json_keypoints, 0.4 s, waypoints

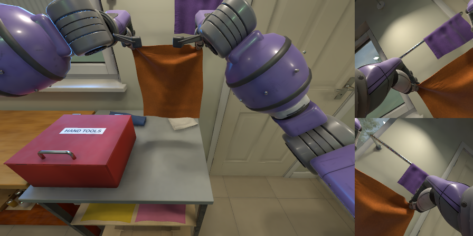R 653 -68 1291, 75 0 -66, 66 0 75, 0, tips 15 41 125, 20 51 126, 4 49 126, -13 46 121. L 653 145 1292, 75 0 -66, -66 0 -75, 0, tips 15 -41 125, 23 -49 125, 4 -49 126, -12 -47 122. Base. Head 0 36. Camera 165 0 1352, 81 0 -59, 0 -100 0
{"right": {"points": [562.4, -67.6, 1370.4, 646.1, -67.8, 1283.9, 659.3, -67.9, 1299.0], "thumb": [14.8, 40.8, 124.6], "index": [19.7, 50.6, 125.6], "middle": [3.8, 49.4, 126.3], "ring": [-12.7, 46.5, 121.1]}, "left": {"points": [562.8, 144.7, 1370.6, 646.5, 144.7, 1284.0, 659.7, 144.6, 1299.1], "thumb": [14.5, -41.1, 124.8], "index": [22.8, -48.7, 125.2], "middle": [4.0, -48.9, 125.7], "ring": [-12.4, -46.9, 122.0]}, "base": [0.0, 0.0, 0.000], "head": [0.001, 0.627]}

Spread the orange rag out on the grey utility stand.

{"right": {"points": [581.0, -81.7, 1340.4, 662.3, -82.0, 1251.6, 675.9, -82.0, 1266.3], "thumb": [17.2, 61.5, 116.5], "index": [19.4, 36.3, 119.9], "middle": [4.7, 42.8, 122.9]}, "left": {"points": [581.3, 130.2, 1339.8, 662.8, 130.2, 1251.3, 676.5, 130.1, 1266.1], "thumb": [16.9, -61.4, 116.9], "index": [19.7, -36.6, 120.1], "middle": [4.5, -43.0, 122.5]}}
